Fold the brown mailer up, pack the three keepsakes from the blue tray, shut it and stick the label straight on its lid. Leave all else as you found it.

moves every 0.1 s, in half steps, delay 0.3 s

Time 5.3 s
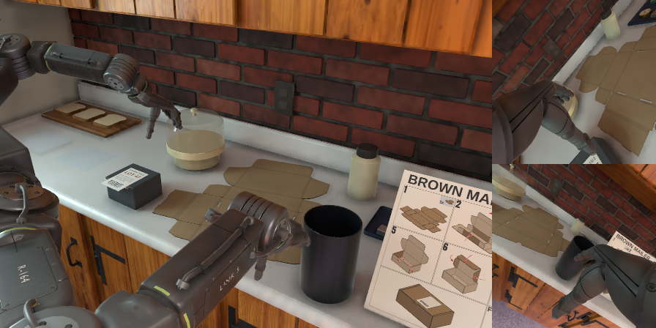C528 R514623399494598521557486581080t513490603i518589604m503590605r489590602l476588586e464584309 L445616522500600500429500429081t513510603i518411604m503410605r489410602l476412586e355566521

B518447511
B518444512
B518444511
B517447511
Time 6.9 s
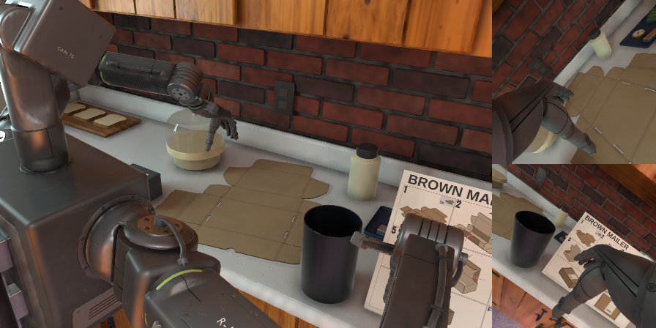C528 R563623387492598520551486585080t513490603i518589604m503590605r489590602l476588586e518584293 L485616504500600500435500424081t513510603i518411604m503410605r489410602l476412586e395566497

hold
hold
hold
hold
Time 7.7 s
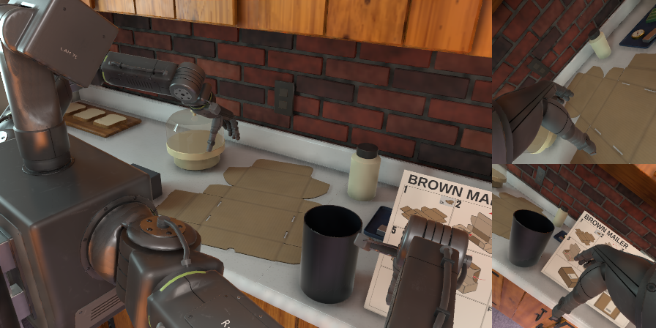C528 R564623386492598521551486585080t513490603i518589604m503590605r489590602l476588586e518584293 L486616503500600500435500424081t513510603i518411604m503410605r489410602l476412586e395566497

hold
hold
hold
hold
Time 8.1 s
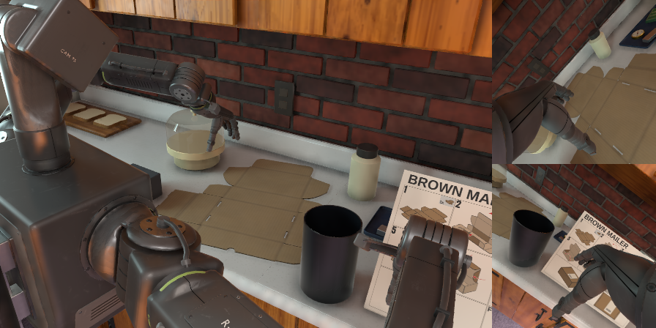C528 R563623386492598521551486585080t513490603i518589604m503590605r489590602l476588586e518584293 L486616503500600500435500424081t513510603i518411604m503410605r489410602l476412586e395566497

hold
hold
L515500471502508496500t500499500i500501500m500502500r500502500l500501501
L531502444505518490500t500493501i500507501m500507500r500507500l500505503
L544504422505524488500t500489501i500512501m500512500r500512500l500509504
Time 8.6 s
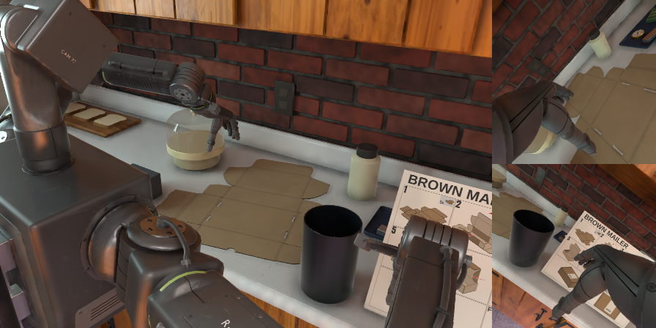C528 R563623386492598521551486585080t513490603i518589604m503590605r489590602l476588586e518584293 L486616503500600500435500424081t513510603i518411604m503410605r489410602l476412586e395566497

L547504420507526486500t500485501i500514501m500512500r500512500l501509504
L547504420505526488500t500487500i500512500m500512500r500512500l501508503e541498496
L547504420505526488500t500488500i500511500m500512500r500512500l500509502e543496495
L545504421505526488500t500488500i500511500m500512500r500512500l500512501e544498493
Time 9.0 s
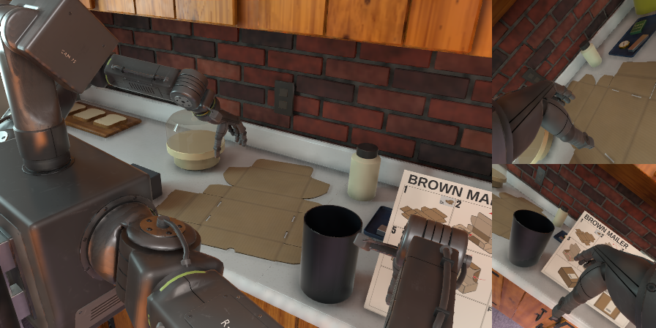C528 R563623386492598521551486585080t513490603i518589604m503590605r489590602l476588586e518584293 L493617492506600503426506433065t513500605i518423606m503421605r490421602l477420590e400566497

L545504421507526486500t500499500i500504500m500505500r500506500l500508500e547504493
L545504421505528485500t501488498i500505499m500502499r500505500l500506500e550508491
L547504420504528486500t500499500i500503500m500502500r500502500l500502500e550508491
L547504420504526486500t500497500i500504500m500505500r500504500l500503500
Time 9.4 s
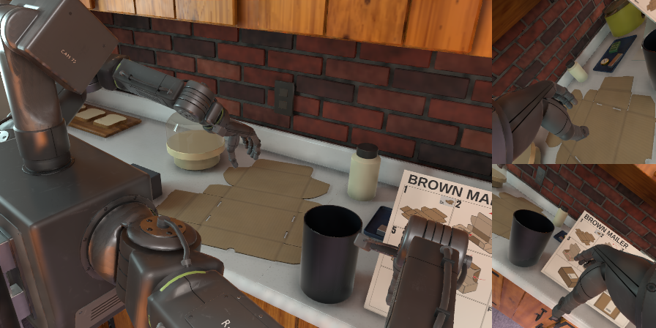C528 R564623386492598521551486585080t513490603i518589604m503590605r489590602l476588586e518584293 L502618478514599505417514446039t513487605i518435606m503435605r490435602l477433592e408566496

L545504421505526488500t499500500
L545504421507526486500t500487498i500507499l500502500
L545504421507526486500t502472491i500514496m500506498e557514483
L545504421507526486500t500501500i500499500m500501500e557512480
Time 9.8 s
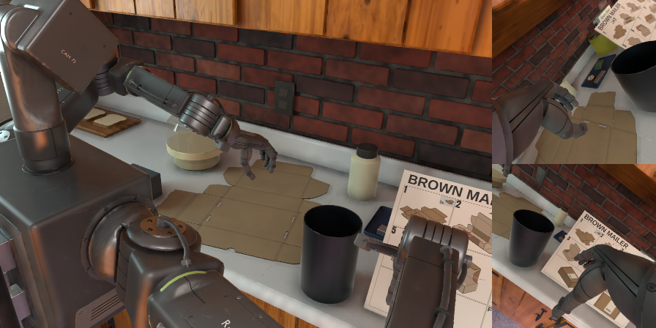C528 R564623386492598521551486585080t513490603i518589604m503590605r489590602l476588586e518584293 L511618464522597505411523461032t513483604i518439605m503438605r490438602l477436592e417567494

L545506421505526488500e557514477
L545504421504526486500t499516504m500497501e556518476
L545504421504526486500e554520474
L547504422504526486500e554520471
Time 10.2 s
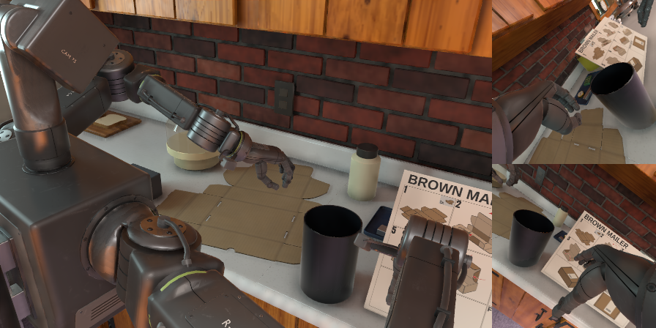C528 R564623386492598521551486585080t513490603i518589604m503590605r489590602l476588586e518583293 L520619450531595505408531477021t513475603i518443605m503441605r490439602l477437592e428570490

L542504426505524488500
L528502449505518490500
L512500474
hold
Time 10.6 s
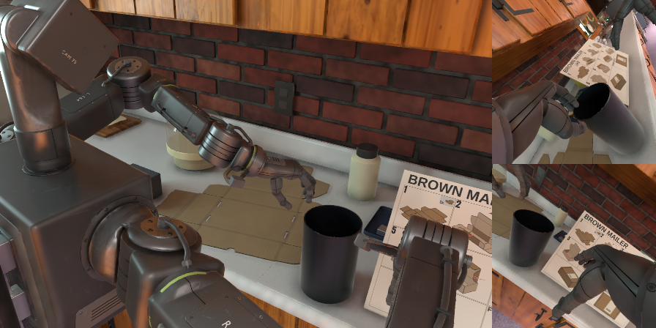C528 R564623386492598521551486585080t513490603i518589604m503590605r489590602l476588586e518584293 L529620436538592502408538493030t513482604i518440605m503439605r490439602l477437592e437573485

hold
hold
hold
hold
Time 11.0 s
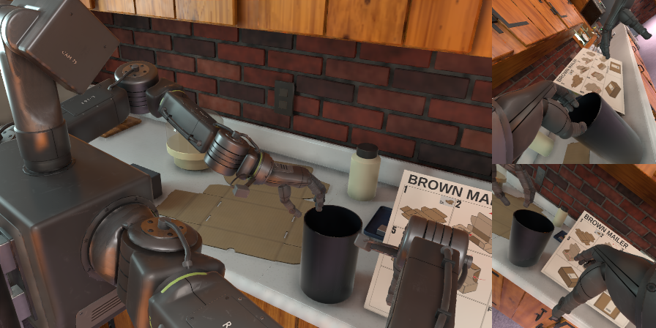C528 R563623386492598521551486585080t513490603i518589604m503590605r489590602l476588586e518584293 L531620432541591502409541497030t513482604i518440605m503439605r490439602l477437592e439574484

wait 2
L494498500
hold
L494498500
hold
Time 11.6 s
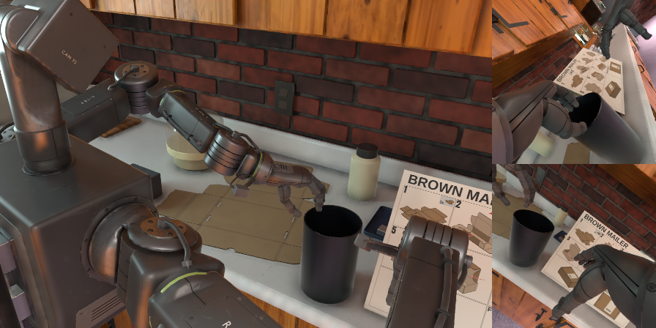C528 R564623386492598521551486585080t513490603i518589604m503590605r489590602l476588586e518584293 L531620432541591502409541497030t513482604i518440605m503439605r490439602l477437592e439574484

hold
L497520500t500497500i500501500r500501500l500501500
L497542500t501492499i500504500m500502500r500502500l500502500
L497548500t500498500i500501500m500501500
L496538501t501491498i500505499m500503499
L496528501t499503501i500499500m500501500
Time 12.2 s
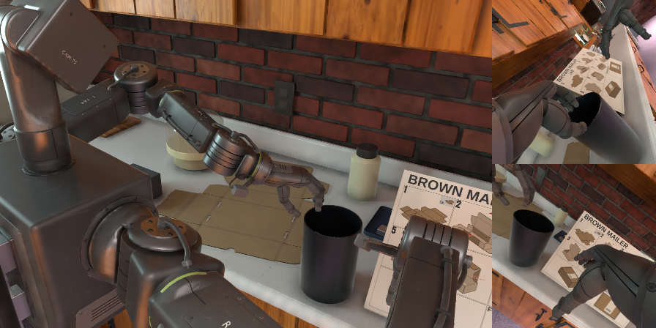C528 R563623386492598521551486585080t513490603i518589604m503590605r489590602l476588586e518584293 L531622432541591502409541497028t513480604i518440605m503439605r490439602l477438592e440577484

L494522500e504514499
L497514500e503508500
Le505500496
Lt500501500
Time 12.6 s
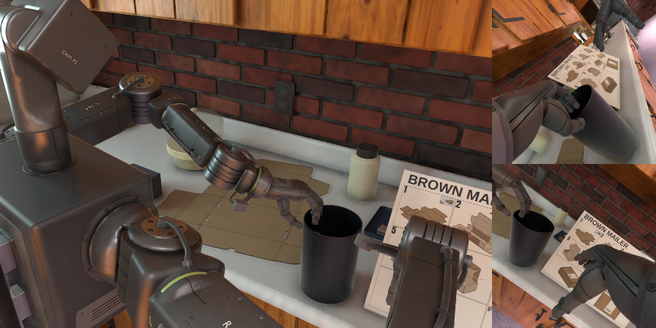C528 R564623386492598521551486585080t513490603i518589604m503590605r489590602l476588586e518584293 L531629432541591502409541497021t513476604i518443605m503441605r490441602l477439592e440581485

hold
hold
L496506498t500496500i500502500m500502500r500503500l500503500
L497514500t500495500i500504500m500505500r500505500l500505500
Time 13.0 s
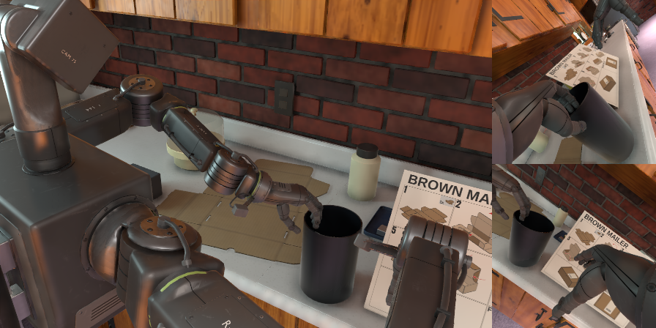C528 R564623386492598521551486585080t513490603i518589604m503590605r489590602l476588586e518584293 L531631432541591502409541497026t512480605i518441605m503441605r490441602l477439592e441581484

L497518500i500505500
L496518501t501495499i500502500m500501500
L496512501t501491497i500504499m500501499l500501500
Lt500501500i500501500m500501500l500501500
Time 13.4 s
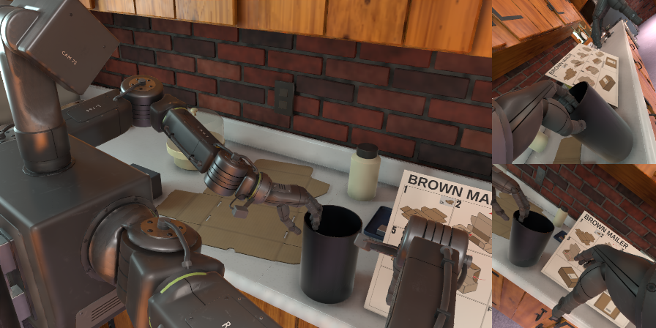C528 R563623386492598521551486585080t513490603i518589604m503590605r489590602l476588586e518584293 L531632432541591502409541497020t512476605i518444605m503444605r490444602l477442592e441583484

Ll500502500
Lt499502502i500501501r500503500l499500500
Lt500497500i500504500m500504500r500505500
Lt500495500i500505500m500505500r500505500
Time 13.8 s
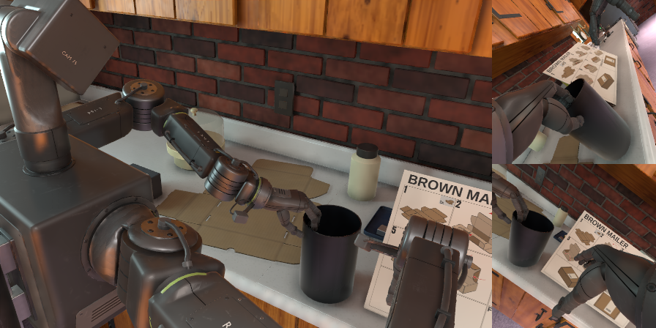C528 R564623386492598521551486585080t513490603i518589604m503590605r489590602l476588586e518584293 L531634432541591502409541497013t513472604i518447605m504446605r490446602l477443592e441584485

Lt500494500i500506500r500505500
Lt500499500i500505500m500505500r500505500
Lt500501500i500506500m500505500r500505500l500501500
Li500502499m500505500r500505500
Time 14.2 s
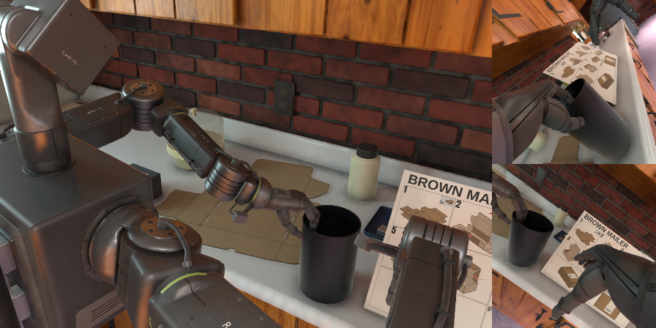C528 R564623386492598521551486585080t513490603i518589604m503590605r489590602l476588586e518584293 L531634432541591502409541497009t513471605i518451605m504450605r490451602l477442592e441584485

Li500500499m500505500r500500499
Lt502483494i499509496m500502498r500502499l500501500
Lt504469485i499515493m500505496r501504498l500502500
Lt504468484i499517493m500506496
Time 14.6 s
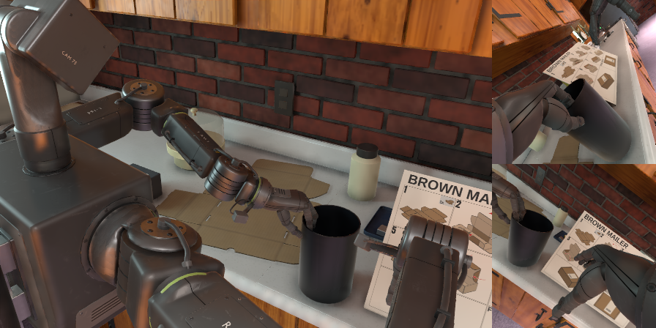C528 R564623386492598521551486585080t513490603i518589604m503590605r489590602l476588586e518584293 L531634433541591502409541497005t512472605i518455606m504456605r489455603l477443592e441584485

Lt503474487i500514494l500502500
Li501516493l500502500
Lt502474487i500517492
Lt502473486l500502500
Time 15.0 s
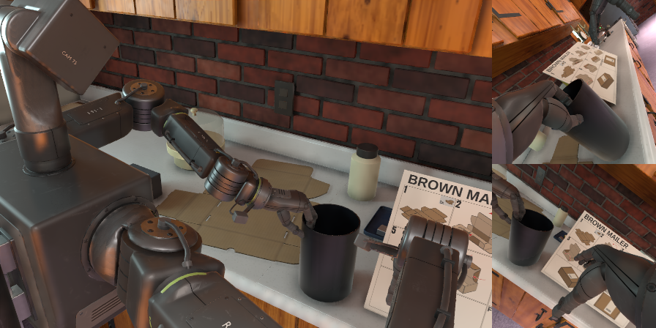C528 R564623386492598521551486585080t513490603i518589604m503590605r489590602l476588586e518584293 L531635433540592502409540497000t513467604i515456605m503457604r490456602l477445592e441584485

Lt501472485
Lt501471484m501506496r500503498l500502500
Li498517491
Lt501470483i498518491l500502500
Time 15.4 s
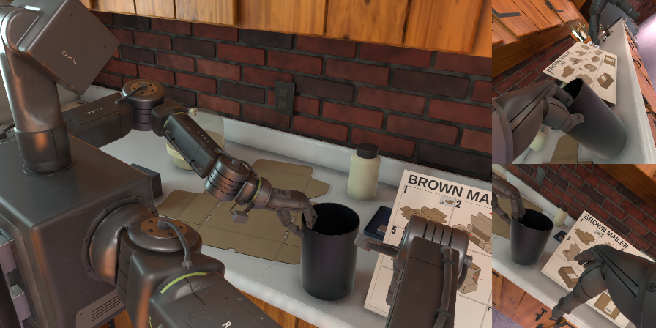C528 R564623386492598521551486585080t513490603i518589604m503590605r489590602l476588586e518584293 L531635433540592502408540497000t514468604i518457605m503457604r490456602l477446592e441584485

Li498518490
Lt501469482i498519490m501507496l500502500
hold
Lt502468481i498520489
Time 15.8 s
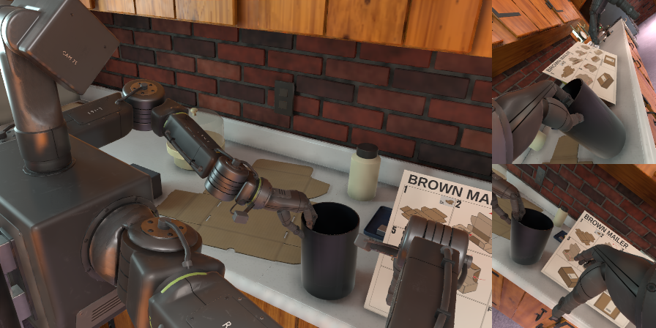C528 R564623386492598521551486585080t513490603i518589604m503590605r489590602l476588586e518584293 L531635433540592502408540497000t514467604i517457605m503457604r490457601l477448592e441584485

Lt502467480m502507496l500502499
hold
Lt502466479i498521488
hold
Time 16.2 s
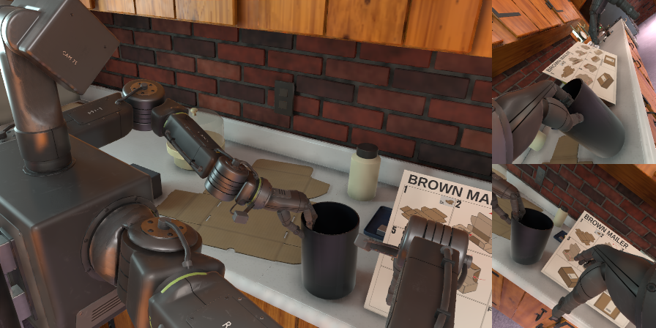C528 R564623386492598521551486585080t513490603i518589604m503590605r489590602l476588586e518584293 L531635433540592502408540497000t514467604i518457605m502457604r490457601l477449592e441584485

hold
hold
L496494498
hold
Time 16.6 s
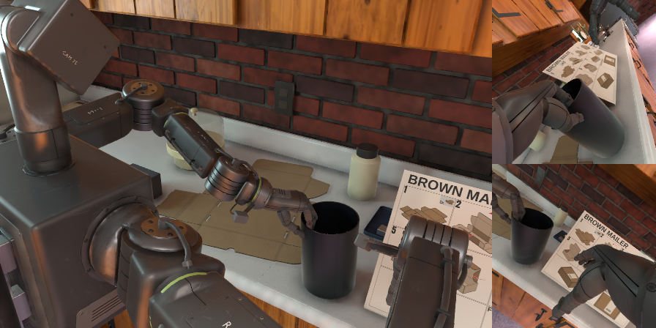C528 R564623386492598521551486585080t513490603i518589604m503590605r489590602l476588586e518584293 L531635433540592502408540497000t514467604i517457605m504457604r490457601l477449591e441584485

hold
Lt501467479
hold
hold
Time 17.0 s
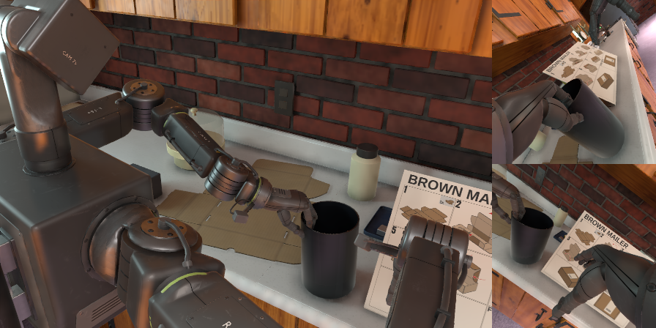C528 R564623386492598521551486585080t513490603i518589604m503590605r489590602l476588586e518584293 L531634432540592502408540497000t514467604i517457605m504457604r490457601l477449591e441584485

L494486505500498500500
L491476511
L489468515500498503500
L488466516t500467480i498522487m500507497r500502499
L489466515500498503500
L489466515
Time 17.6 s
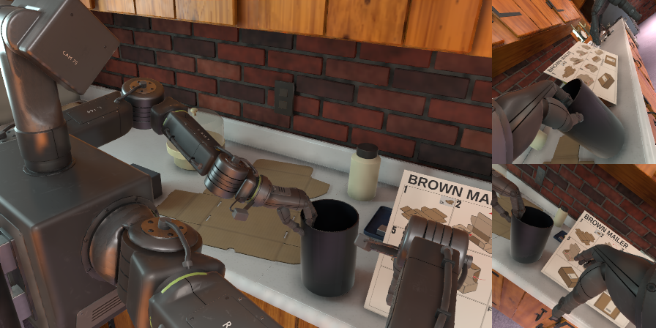C528 R564623386492598521551486585080t513490603i518589604m503590605r489590602l476588586e518584293 L530632434539592502408539496000t514467603i517457605m504457604r490457601l477449591e440582485

L492476509e493476501
hold
hold
hold
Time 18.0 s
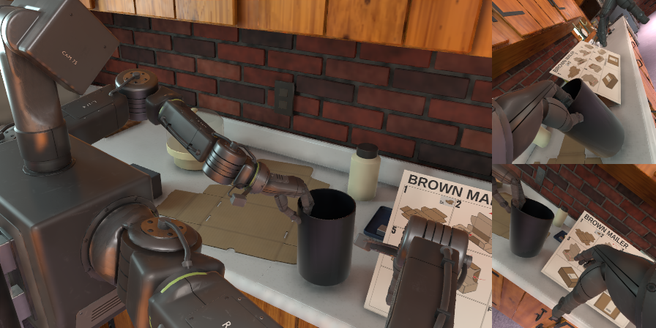C528 R564623386492598521551486585080t513490603i518589604m503590605r489590602l476588586e518584293 L529627436537593502407537495000t514467604i518457605m504457604r489457601l477449591e437577486

hold
hold
hold
L496498501
hold
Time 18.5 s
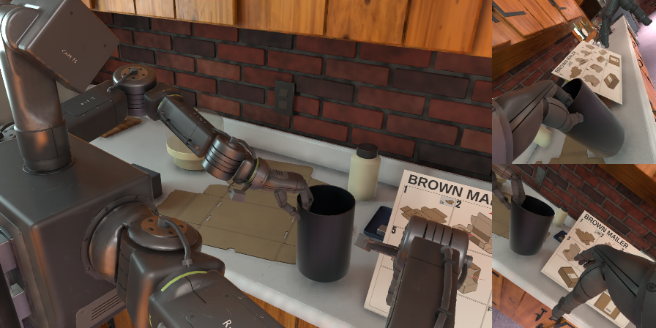C528 R564623386492598521551486585080t513490603i518589604m503590605r489590602l476588586e518583293 L529626437537593502407537495000t514467604i518457605m504457604r489457601l477449591e437576486

Lt499467480
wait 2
L475488529500494500500
L455478561500490500500
L437470584498486501500e421476540
L434468589498486501500e417476535
L434468589498486501500e413474531
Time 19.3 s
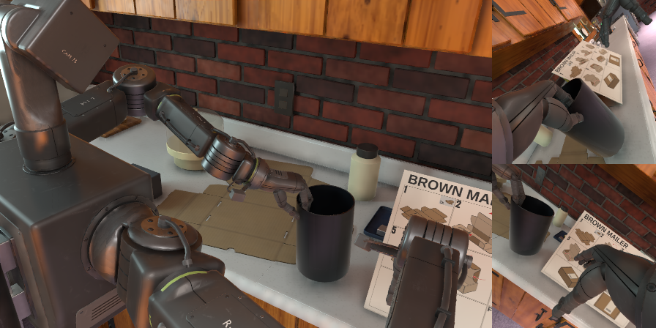C528 R564623386492598521551486585080t513490603i518589604m503590605r489590602l476588586e518583293 L527626439537593502407537493000t514467604i518457605m504457604r489457601l477449591e433575489

L436468588498486501500e409474526
L436468588498486501500
L433470587500486503500
L429472586500486503500t498467480i498522487m500506496r501502500l501501500
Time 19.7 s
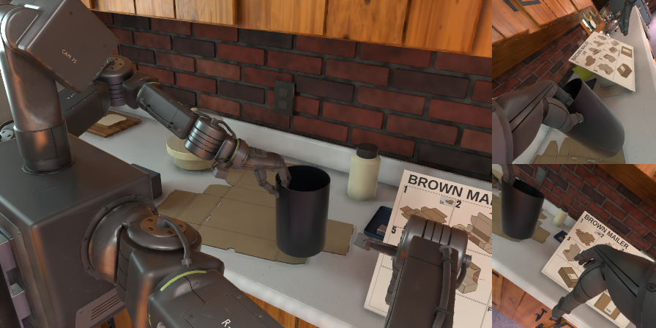C528 R563623387492598521551486585080t513490603i518589604m503590605r489590602l476588586e518584293 L516621455536593504408536485000t514467604i518457605m504457604r489457601l477449591e417571495

L425472584498484501500
L416474581500482500500e399494503
L411478577500480500500e395496498
L403480574502480499500t498468481r500504499l499502499
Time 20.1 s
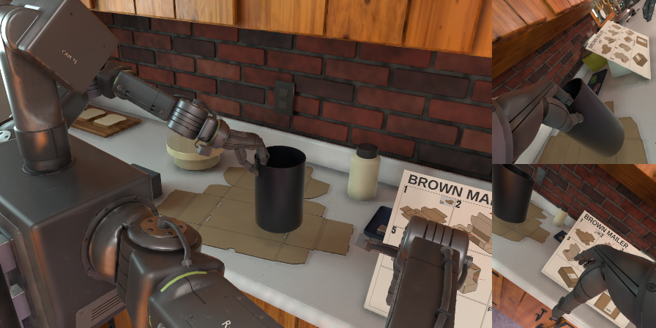C528 R564623386492598521551486585080t513490603i518589604m503590605r489590602l476588586e518584293 L504616471534594506409534477000t513467604i517457605m504457604r490456602l478449591e400569498

L401482572500480500500
L399482572500480500500
L399484572501480502500
L399484572503480500500e396528469
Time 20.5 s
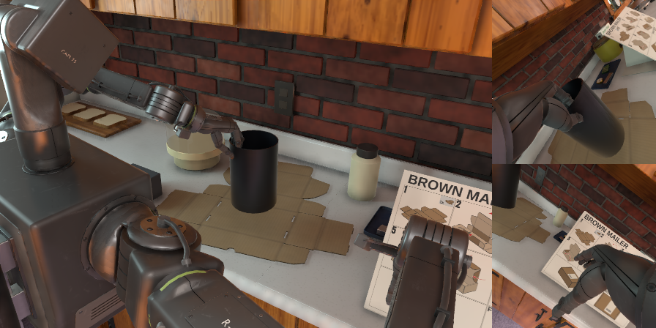C528 R564623386492598521551486585080t513490603i518589604m503590605r489590602l476588586e518583293 L489613485533594510412534466000t513467604i517457605m504457604r490457602l478449591e380570497

L400484571503480500500i498523487r501504498e402530463
L399484569502480499500
L397486568500480500500
L396490566500478500500
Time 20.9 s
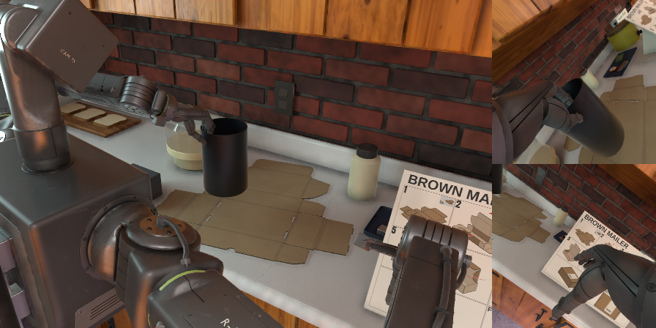C528 R563623387492598521551486585080t513490603i518589604m503590605r489590602l476588586e518584293 L471610498531594514417534455000t513467604i517457605m504457604r490457602l478449591e361575492

L395492565500476500500
L392494562501474502500
L391496560503472500500
L391496560503472500500
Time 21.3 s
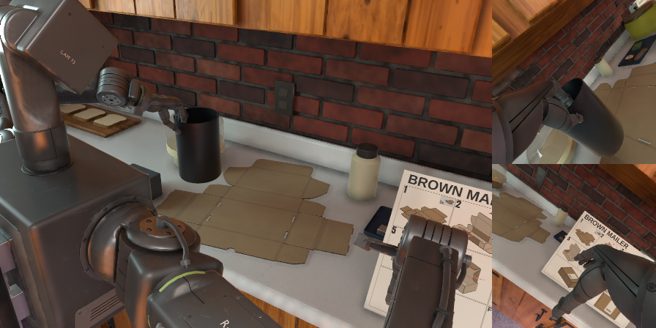C528 R563623387492598521551486585080t513490603i518589604m503590605r489590602l476588586e518584293 L456608509530594517423534447000t513467604i517457605m504457604r490457602l478449591e349582486

L391498560500472500500m499505497l499500500
L392498559500474500500e465546454
L392498559501474502500e472544458
L392496559503474500500
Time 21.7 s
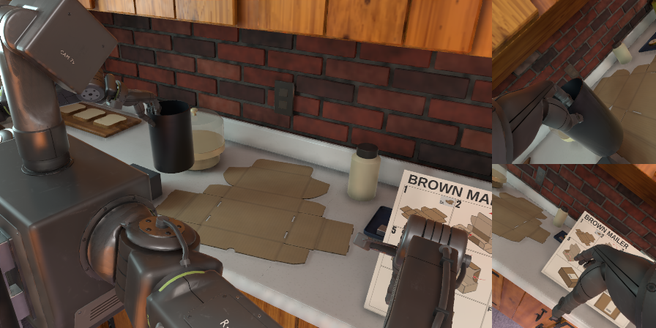C528 R563623387492598521551486585080t513490603i518589604m503590605r489590602l476588586e518584293 L434608522526594522434534433000t513467604i517457605m504457604r490457602l478449591e336593475

L392496559503472500500
L392496559503472500500
L392498559501472502500e488522474
L394500555500474500500e490522477
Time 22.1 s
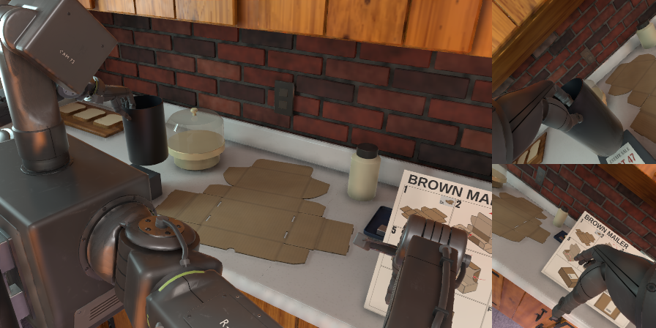C528 R563623387492598520551486585080t513490603i518589604m503590605r489590602l476588586e518584293 L418608531523594525443534425000t513467604i517457605m503457604r490457602l477449591e332599469

L397506550502474499500e490520477
L408522535503478500500e489522472
L419538523503482500500i498523486m501505498l498501500e488524468
L430548511501486502500e487526464
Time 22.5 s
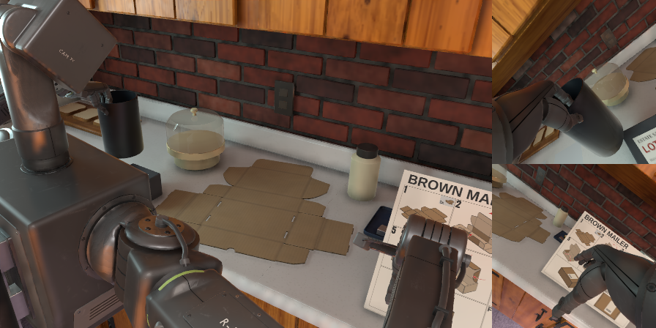C528 R563623387492598520551486585080t513490603i518589604m503590605r489590602l476588586e518583293 L397608543518594528458533416000t513467604i517457605m503457604r490457602l477449591e329604462

L439554506501486502500e488526462
L453560501e491524465
L467562499503492500500e494522471
L482564497e495518476
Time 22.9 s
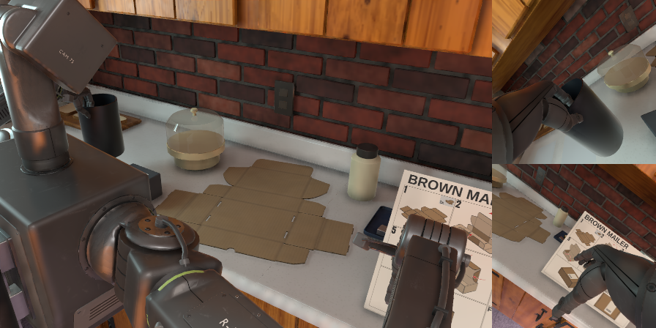C528 R563623387492598520551486585080t513490603i518589604m503590605r489590602l476588586e518584293 L383616548515594530467533412000t513467604i517458605m503457604r490457602l477449591e326608456

L489558496e497516481
L495544497500498500500e498512486
L497530497
L499520496
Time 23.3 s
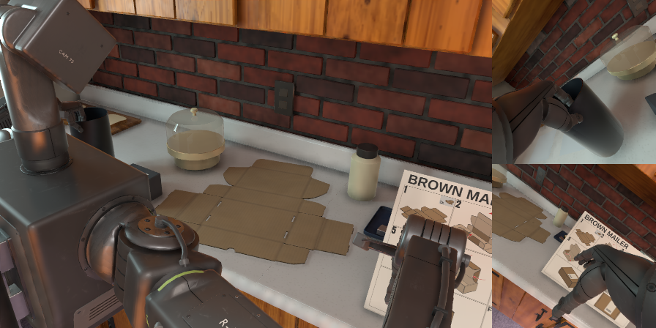C528 R563623387492598520551486585080t513490603i518589604m503590605r489590602l476588586e518584293 L377628548513594531471534410000t513467604i517458605m503457604r490457602l477449591e325612452

L500516497
L500510497
L500502497503500500500
hold
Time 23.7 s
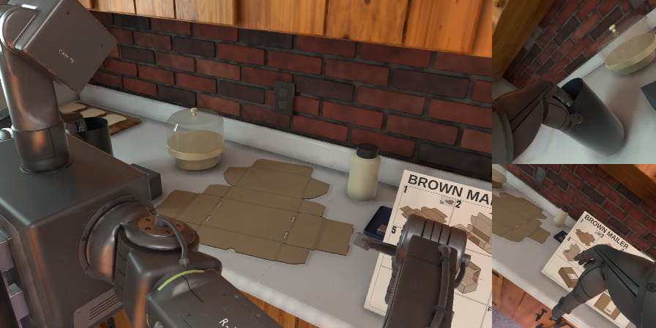C528 R563623387492598520551486585080t513490603i518589604m503590605r489590602l476588586e518584293 L376634548513594531472533410000t513467604i517458605m503457604r490457602l477449591e325613451

hold
hold
L500502500t498482493i499513494m500502499r500502499l499501500
Lt500501500i500501500m500501500r500501500l500501500
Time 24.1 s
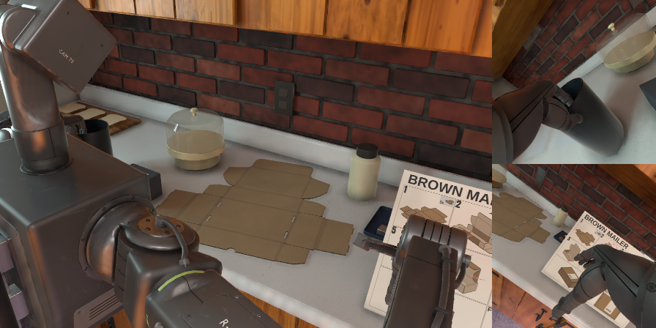C528 R563623386492598521551486585080t513490603i518589604m503590605r489590602l476588586e518584293 L377635548513594531472534410000t513467604i517458605m503457604r490457602l477449591e325613450

Li500499500m500499500r500499500l500499500
L499502498t499501500i500498500m500498500r500498500l499498500
Lt499501500i500498500m500497500r500497500l499497500
Lt499502500i500498500m500497500r500497500l499496500
Lt499508499i500490499m500491500r500492500l500492500
Lt500512500i500482499m500486501r500488500l500487501
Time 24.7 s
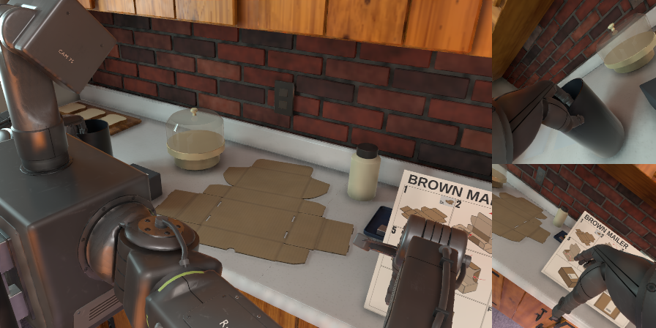C528 R563623386492598521551486585080t513490603i518589604m503590605r489590602l476588586e518584293 L377635548513594532472534410003t513470604i518455605m503456604r490456602l477447591e325613450

Lt500516500i500481500m500485501r500485500l499484501
Lt500518501i500482501m500483501r500484500l500486500
L500498500498500501500t500518500i500484500m500482500r500482500l501487497
Lt500519500i500483500m500480500r500479500l501488496
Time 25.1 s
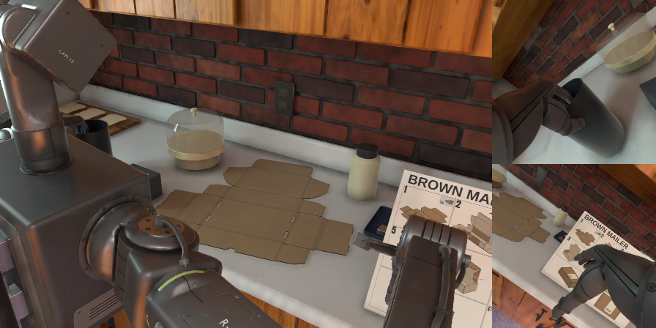C528 R563623386492598521551486585080t513490603i518589604m503590605r489590602l476588586e518584293 L377635548513594532472534410023t513479604i518442605m503444605r490446602l476436592e325613450

Lt500518498i500484499m500480499r500481500l500489495
L499500498m501485499r500484499l500492496
Li500493499l500495497
hold
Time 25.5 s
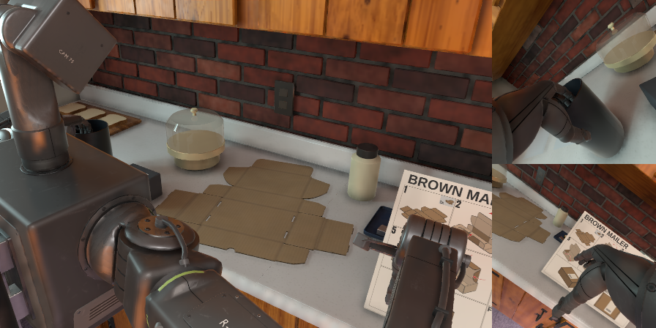C528 R563623386492598521551486585080t513490603i518589604m503590605r489590602l476588586e518584293 L377635548512594531472533410068t512502605i518420605m503422606r490422603l477419589e325613451

Lm500499500
Ll500500501
hold
Ll499500500
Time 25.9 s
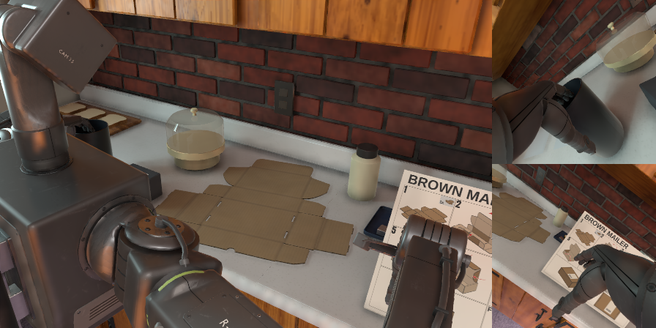C528 R563623386492598521551486585080t513490603i518589604m503590605r489590602l476588586e518584293 L376635548512594531472533410081t512510603i518410604m504410605r490410602l477412585e325613450

Ll499499500
hold
hold
hold
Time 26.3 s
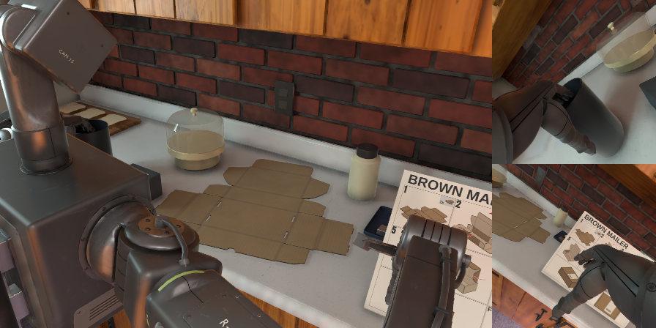C528 R563623386492598521551486585080t513490603i518589604m503590605r489590602l476588586e518584293 L376635548512594531472533410081t512510603i518411604m504410605r490410602l477414587e325613450

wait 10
L499488498
L499470498
R483502517499498498500 L499452498
R454508551495496497500 L500442497e502492511
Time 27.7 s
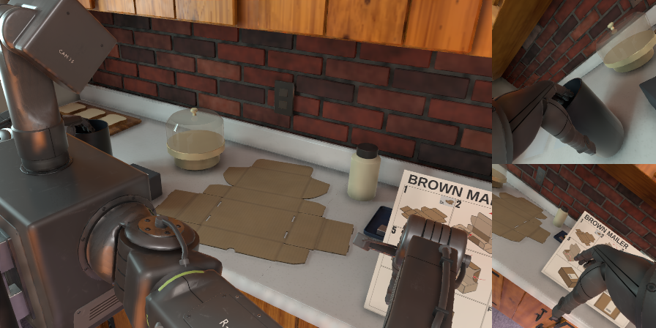C528 R563623386492598521551486585080t513490603i518589604m503590605r489590602l476588586e518584293 L376635548512594531472533410081t512510603i518411604m504410605r490410602l476412586e325613450

R426512580492492497500 L506436498500502500500e503490516
R412514597490492495500 L515432495e504488520
R411516601490492495500 L541444486498510501500e505482524
R415516600490492495500 L577468470495520504500e508478530
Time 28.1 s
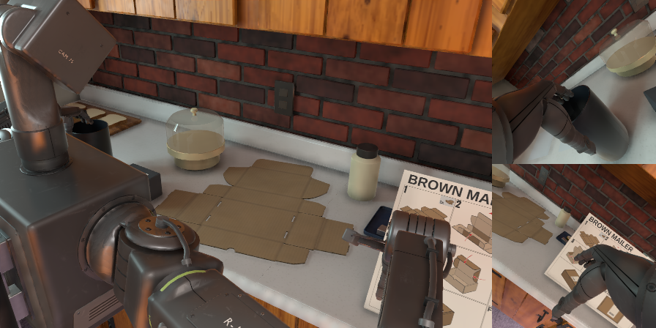C528 R557624394493598518549488586080t513490603i518589604m503590605r489590602l476588586e522584296 L377625547512594531472533410081t512510603i518411604m504410605r490410602l476412586e325611452

R428518603490492495500 L609490455492530507500e512472538
R447522607492492497500 L627504448491534508500e514468544
R471526613492492497500 L633508446490536506500e522464553
R493530617492494499500 L634512447490536506500e527458559
